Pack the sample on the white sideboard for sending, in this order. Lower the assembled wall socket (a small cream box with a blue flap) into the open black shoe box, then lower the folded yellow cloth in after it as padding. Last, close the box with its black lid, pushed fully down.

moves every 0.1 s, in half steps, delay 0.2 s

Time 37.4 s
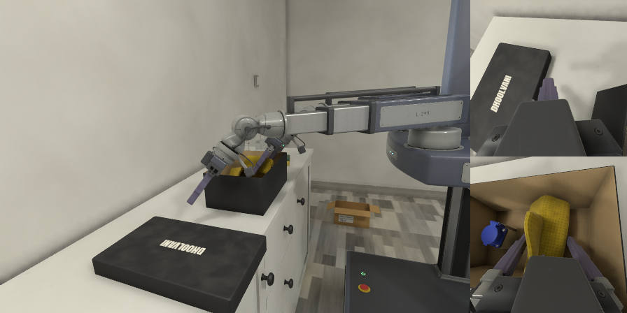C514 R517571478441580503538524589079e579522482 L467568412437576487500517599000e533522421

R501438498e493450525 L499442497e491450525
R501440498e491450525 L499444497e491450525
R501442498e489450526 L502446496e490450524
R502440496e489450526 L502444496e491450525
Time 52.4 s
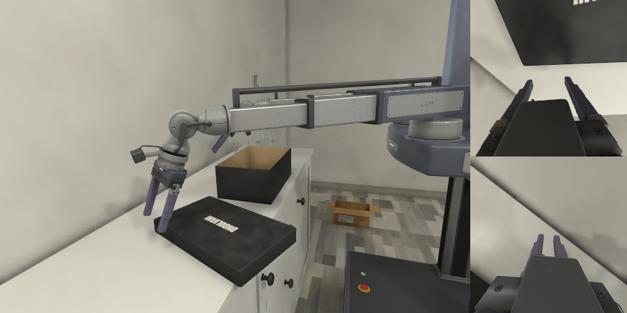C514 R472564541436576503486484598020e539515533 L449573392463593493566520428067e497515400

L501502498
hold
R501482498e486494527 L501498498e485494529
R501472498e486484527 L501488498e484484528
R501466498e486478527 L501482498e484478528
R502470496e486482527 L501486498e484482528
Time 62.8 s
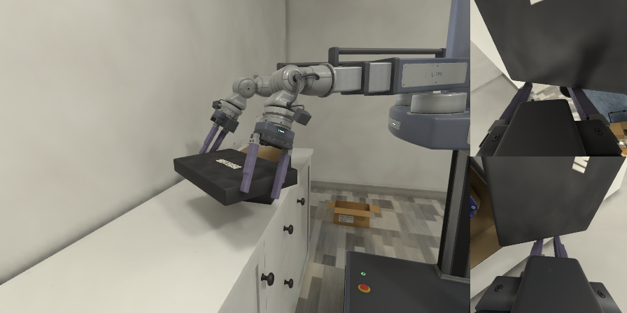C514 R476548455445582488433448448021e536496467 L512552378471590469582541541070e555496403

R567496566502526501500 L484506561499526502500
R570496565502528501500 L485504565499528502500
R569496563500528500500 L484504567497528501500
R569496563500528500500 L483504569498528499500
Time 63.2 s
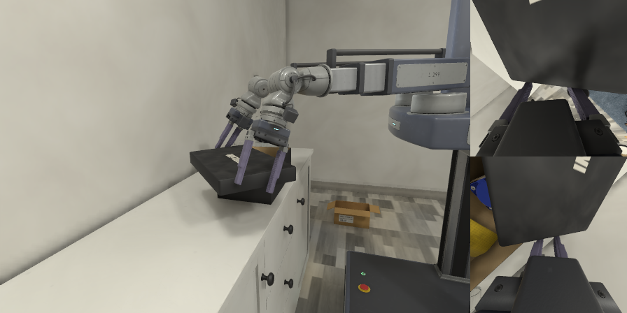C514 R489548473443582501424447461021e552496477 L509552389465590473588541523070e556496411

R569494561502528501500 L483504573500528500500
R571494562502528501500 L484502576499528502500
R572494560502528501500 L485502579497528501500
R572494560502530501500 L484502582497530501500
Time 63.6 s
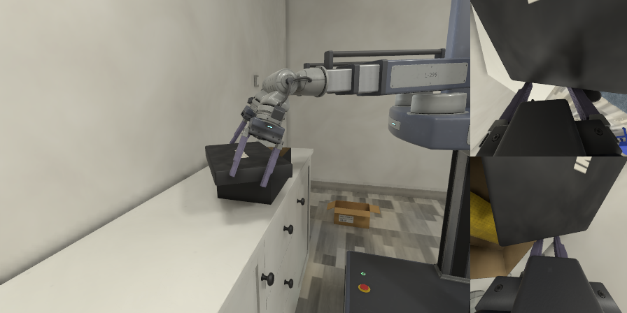C514 R502547487443581513419447475021e564496483 L506551402461589478591542505070e556496419

R573494558502532501500 L484502587499532502500
R574494556502532501500 L484500591499532502500
R574494556502530501500 L485500594499530502500
R574492556502532501500 L487500599499532502500
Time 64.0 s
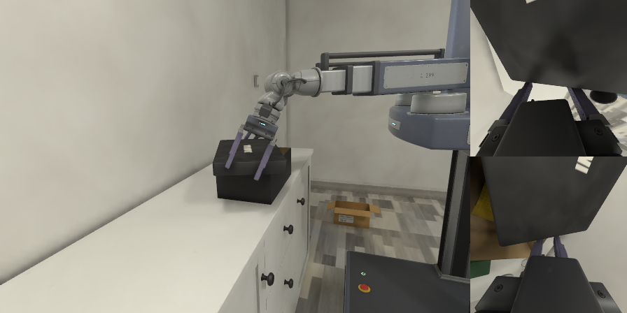C514 R513547500446580525416447489021e573496488 L503551414456588483590542489070e556496426

R573492554504532502500 L488500602499532502500
R565492546504530502500 L490498594498530504500
R556494537504526502500 L491500586498526504500
R542496525502520501500 L497500566501520503500
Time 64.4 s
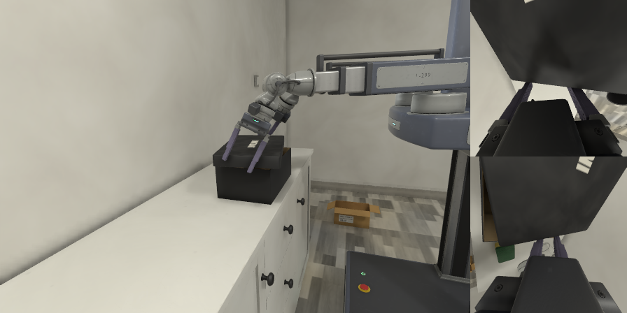C514 R529546514453579539416446507021e586496493 L499551434452587491584543467070e556496438

R529496513500514500500 L500500550502514501500
R514496502 L502498529502508501500
R503496493 L504500517
hold
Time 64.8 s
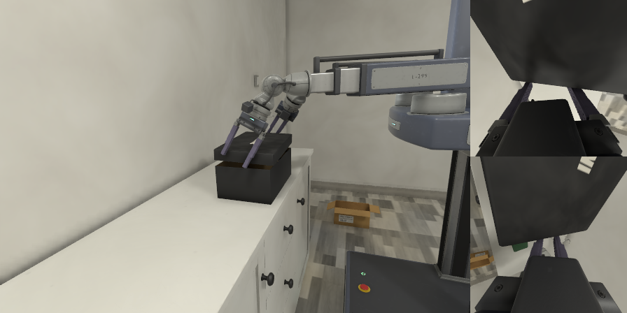C514 R537546521458578546417446516021e589496495 L497550444450587496579544457070e555496443

L507502505
hold
R495502487 L507506505
R495514487e484516521 L507518505e491516531
R495526487e484530521 L507530505e491530531
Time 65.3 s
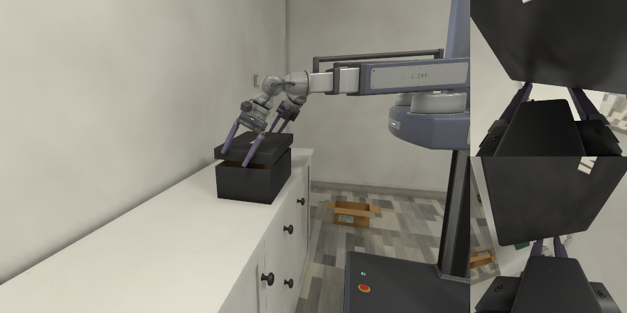C514 R538545521458578547418446517021e590496495 L497550445450586496578544456070e555496444

R495530487e485532520 L507534505e491532531
R495520487e485522520 L507524505e491522531
hold
hold
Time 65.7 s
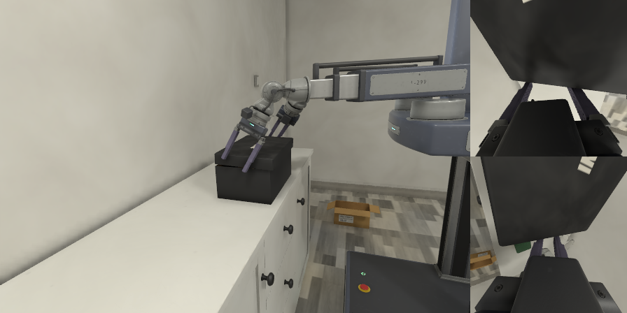C514 R538551521458578547418446517021e590501495 L497555445450586496578544456070e555501444

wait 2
R493496491500500500500 L502500510
R492496492 L499500513
R492498494 L499502513
R492498492 L502502510
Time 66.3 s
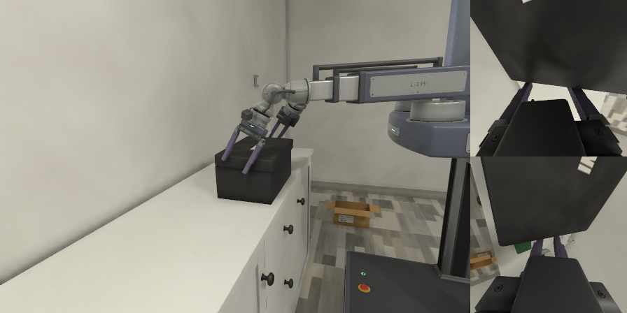C514 R538551522459578547418446517021e589502495 L497556446450586496578544456070e555502444

hold
L506500507
hold
hold
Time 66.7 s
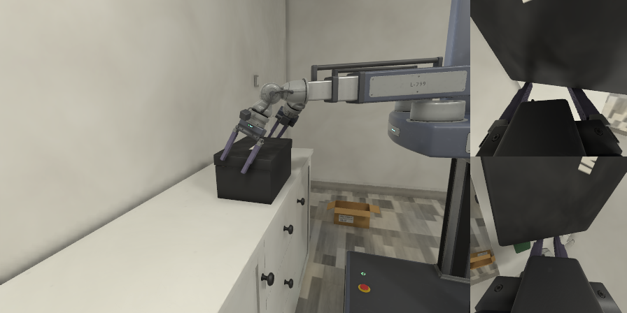C514 R537551522459578547417446517021e589502496 L496556446450586497578544456070e554502445

R495500487 L506504507
R495506487 L507510505
R495512487 L507514505
L505512504
hold
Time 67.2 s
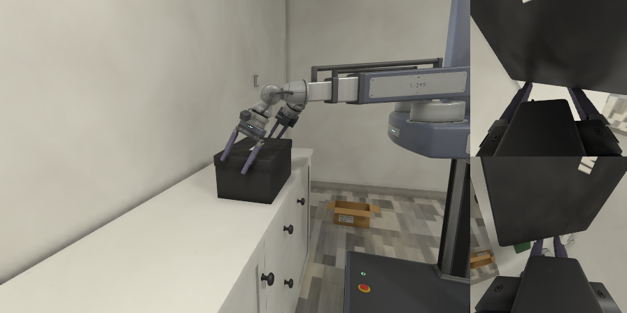C514 R537552523459578548418446516020e589502496 L496557446450586496578544456069e554502445

hold
hold
R493500486 L503504508
L504504511
R492498488
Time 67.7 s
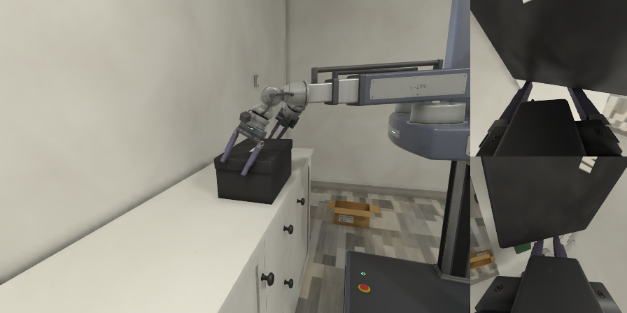C514 R538553523459578547417446516019e589504496 L496557446449586497578544455070e554504444

R494496489 L508502512
L506502511
R493496486 L506502511
R493498486495500502500 L506502511503498497500
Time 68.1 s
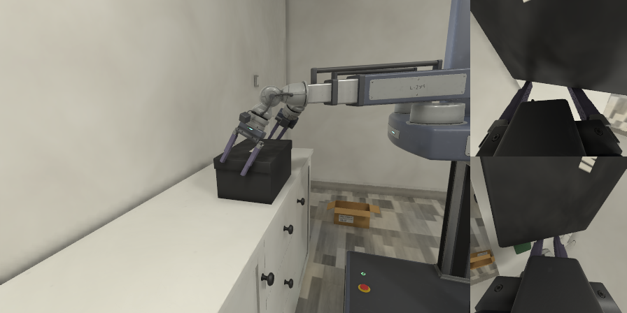C514 R537553524459578547417446517020e589504497 L496558447449586497578544455070e554504445

R493502486490500502500 L506504511504498495500
R491506485486500503500 L505506513508500492500
R491508485483498504500 L508508512508498491500
R491510485481498505500 L508510512511498490500
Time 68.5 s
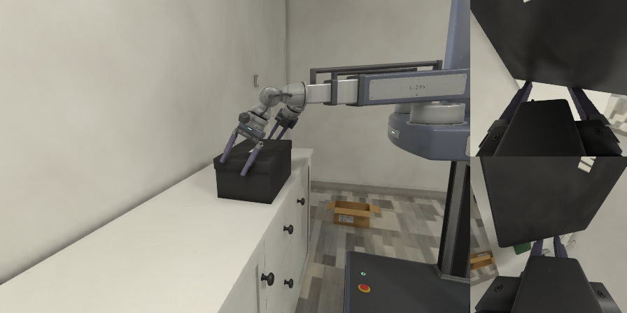C514 R537554524459579545418446518021e589504498 L496558447451587497578543455070e553504445

R492510483478500506500 L510510513512498492500
R493508482480500506500 L508508512512498492500
R493504482482500505500 L509506510509498493500
R493500482488500503500 L509504510507500494500
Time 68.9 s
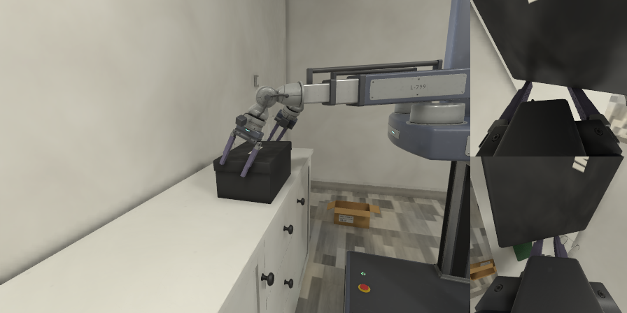C514 R537556524457583536419447524021e590504503 L496560448455589503581541458070e550504443

hold
hold
R494494484
hold
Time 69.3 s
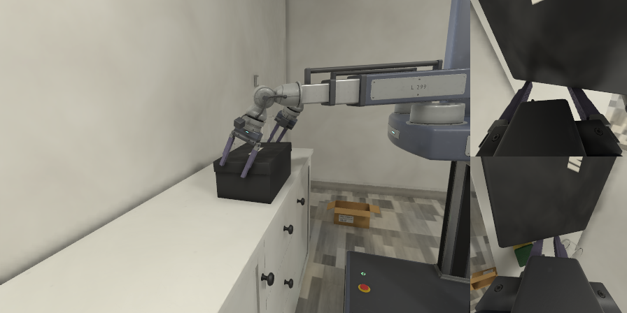C514 R537557524456584531419448527021e590504505 L496560448458590505582541459070e549504442

R494500484 L507506509
R494512484e483516519 L507518509e492516534
R494524484e485530520 L507530509e492530534
R494530484e485534520 L509536510e492534534
R493520486e485526520 L509526510e493526532
hold
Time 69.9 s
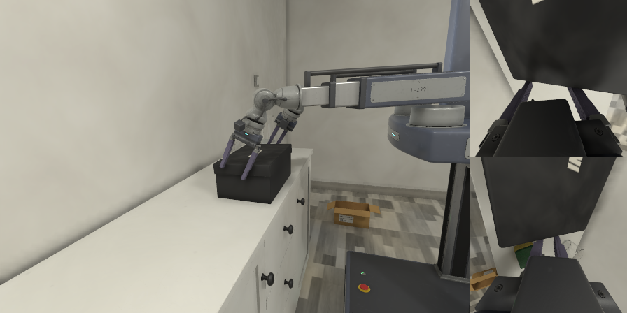C514 R537560524456584531419448527021e590506505 L496563448458590505582540459070e549506442

L505508513
R488498482
L503504512502498501500
hold
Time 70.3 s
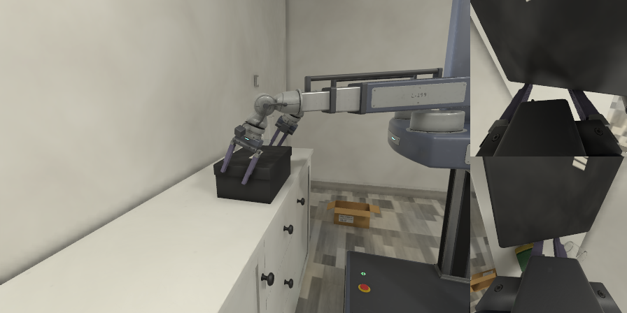C514 R537563524456584530419448527019e590510506 L496566448458591506582540459069e548510441

L503502512
R490488483e485492515 L503494512e497492536
R490478483e485482515 L503484512e497482536
R490472483e485478515 L506480511e497478536
L510484511
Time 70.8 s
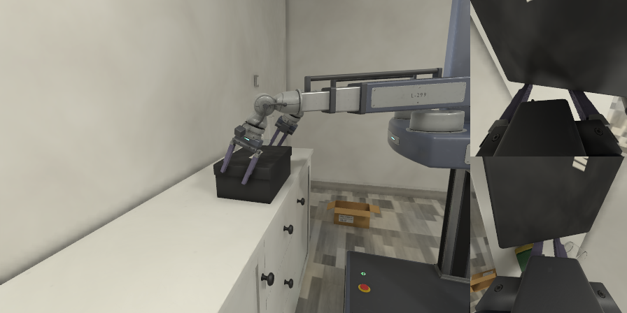C514 R537562524456584531419448527020e590509506 L496566448458591506582540459069e548509441

R495488482
hold
hold
R491494481 L509500508
R489494469497500503500 L505500498
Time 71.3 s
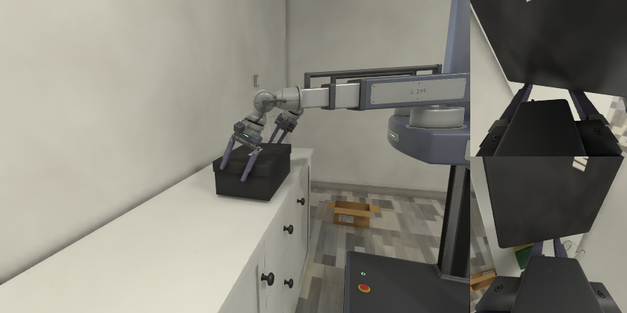C514 R537560524456584531419448527020e591507505 L496563448458590506582541459069e549507442

R483494453495500502500 L501500483503498499500
R477494438 L493500466
R472494429 L489500456
R472496424 L486502452
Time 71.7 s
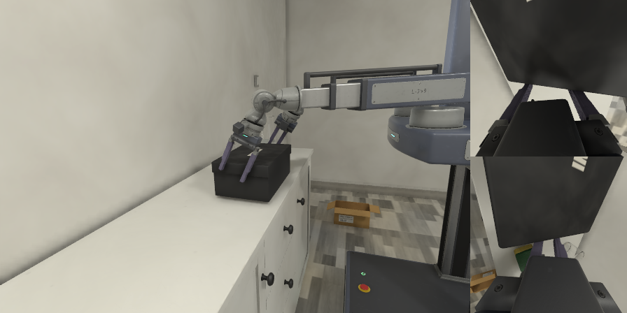C514 R535560520455584530419448527020e589506502 L494563444458591506582541459069e547506438

R472496424 L488502453
R477496433 L491502461
R480496446497500503500 L496502474
R486496461 L502502490
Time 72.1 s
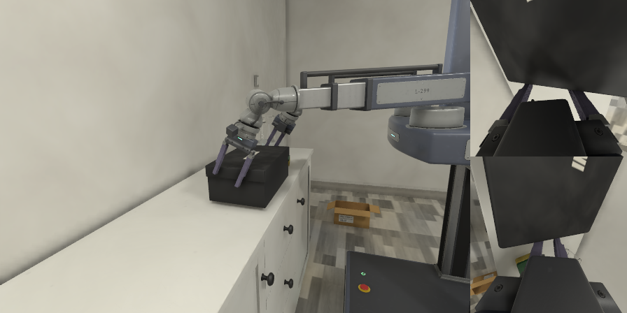C514 R532560510455584530419448527020e586506495 L491563434458591506582541459069e544506431

hold
hold
hold
R493500482 L509506510
R493508482e481514514 L509516510e494514534
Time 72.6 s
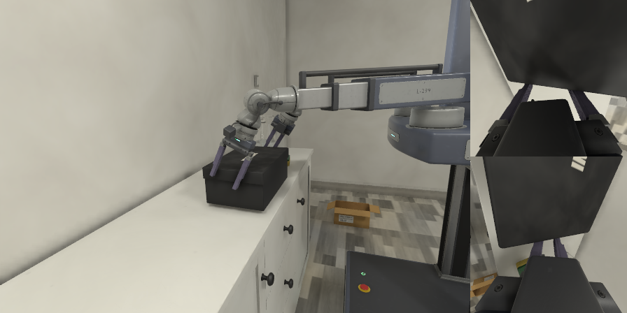C514 R531560506455584529420447528020e584506492 L489563431458591506582541459069e542506427

R493516482e481520514 L509524510e494520534
R493514482e481518514 L509522510e494518534
hold
hold
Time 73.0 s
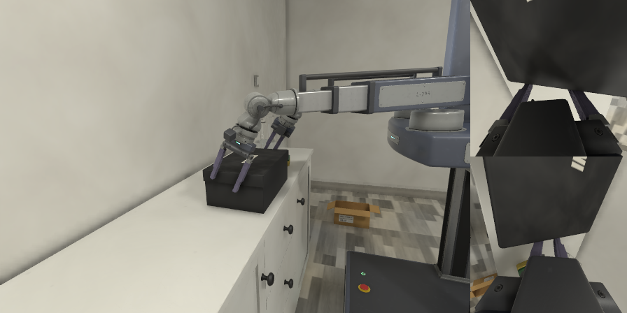C514 R530563506455584529420447528020e584510492 L489566431458590506582541459069e542510427

L509504510
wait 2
R500498496500500500500 L502504496505498498500
R506498511 L496504483508498497500
R513496525503502499500 L489504469508498497500
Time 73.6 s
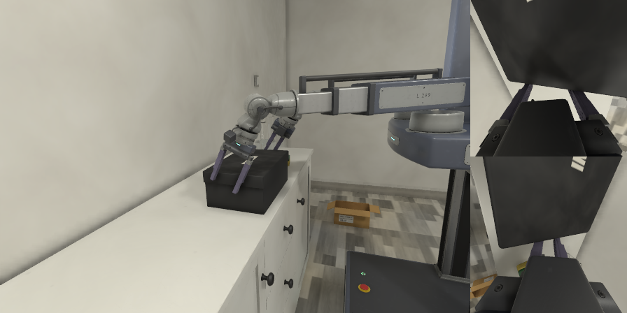C514 R530563506455584529420447528020e584510492 L489566431458591506582541459069e542510427

R516494533505502498540 L487502464508498497510
R512494523505502498540 L492502474
R505496509503500499540
R503496499500500500540
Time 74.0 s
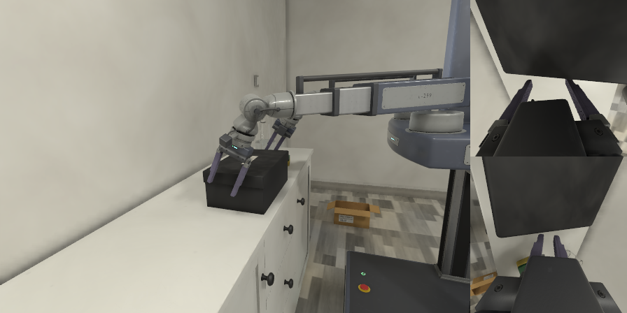C514 R533563512456584531419447527020e586510495 L487566426460591512583541462070e538510420

R502496496500500500540 L502502496
R502496496500500500540
R502496496500500500534
hold
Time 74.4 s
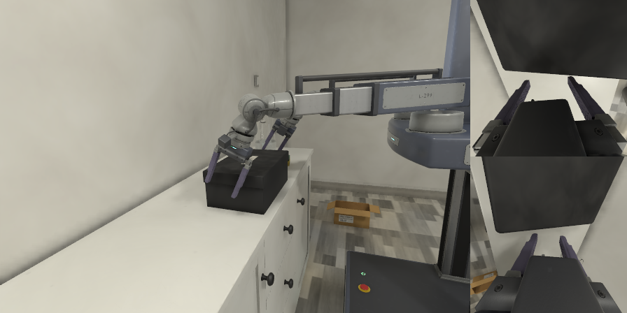C514 R533563512456584531419447527051e586510495 L487566426460591512583541462080e538510420

hold
hold
hold
hold
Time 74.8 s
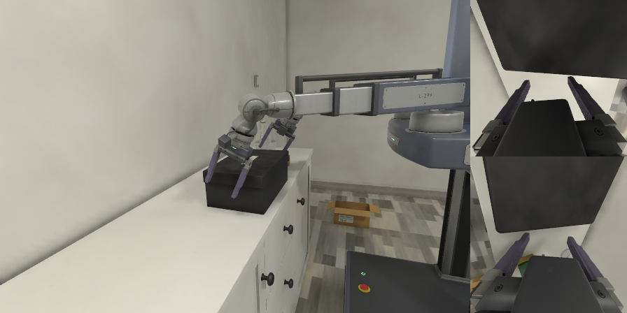C514 R533563512456584531419447527080e587510495 L487566425460591511583541462080e538510420

hold
R499494497
R499486497e487490525 L501494498e487490525
R502472496e487476525 L501478498e487476525
R502454496e490460524 L502460496e490460524
R502440496e492452523 L502446496e494452524
R501430498e496450520 L500438496e497450523
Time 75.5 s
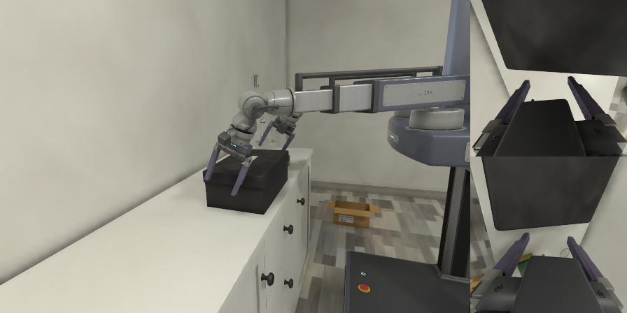C514 R533559512456584531419447527080e587506495 L487562426460591512583541462080e538506420

R502434496e495450522 L499440497e493450525
R502438496e491450525 L501444498e491450526
R500438496e489450526 L501444498e491450526
R501444498e486450527 L502448496e486450527
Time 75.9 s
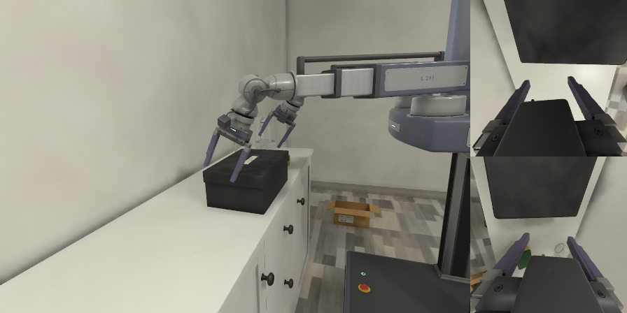C514 R533549512454583532420446526080e587498495 L487553425459590512582542462080e539498419

R501454498e483454530 L502460496e481454529
hold
L499496497
hold
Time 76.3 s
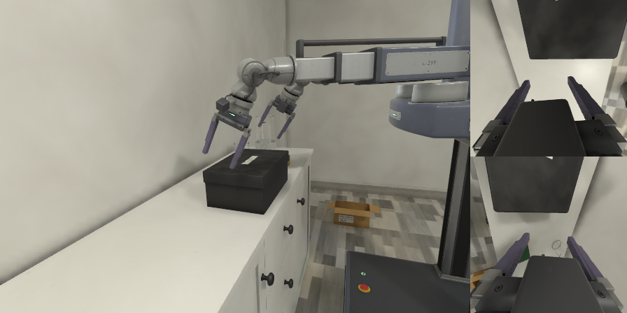C514 R533540512455584531419447527080e587488495 L487544425460591512583541462080e539488419

hold
hold
hold
hold
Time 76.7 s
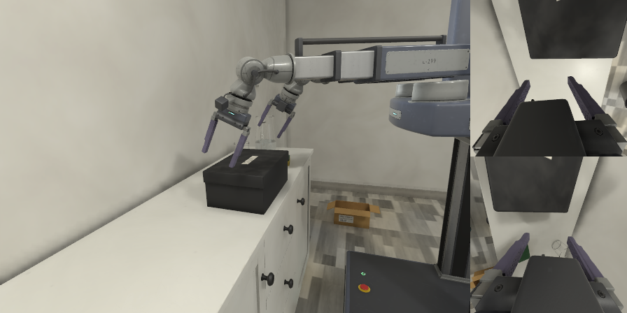C514 R533540512455584531419447527080e587487495 L487544425460591512583541462080e538487419

hold
hold
hold
hold
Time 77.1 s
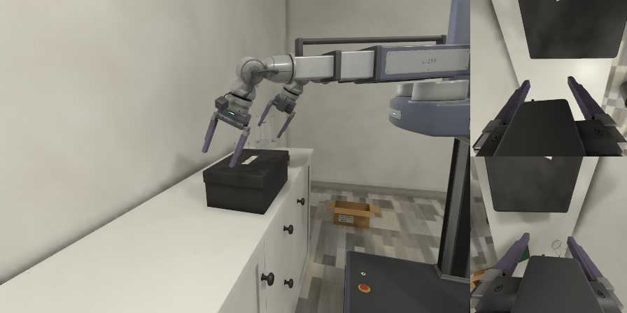C514 R533540512455584531419447527080e587487495 L487544425460591511583541462080e538487419

hold
hold
hold
hold
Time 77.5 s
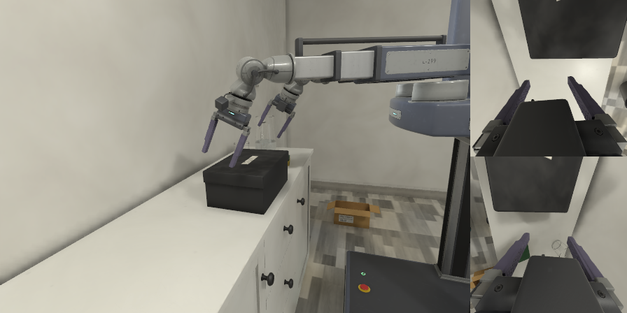C514 R533540512455584531419447527080e587487495 L487544425460591511583541462080e538487419

done
